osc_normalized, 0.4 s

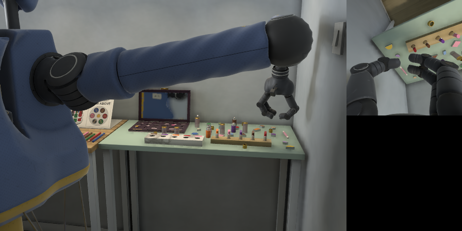R 734 -637 130, 27 8 -96, 8 99 10, 16, tips 0 -20 158, 15 19 160, -15 19 160. Base. Camera -600 -965 459, 83 51 -24, 52 -86 -1

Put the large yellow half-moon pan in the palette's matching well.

[-0.131, -0.065, -0.002, 0.211, 0.061, -0.793, 0.78, 0.000, 0.000, 0.000, 0.000, 0.000, 0.000, 0.000, 0.000, 0.000, 0.000, 0.000, 0.000]
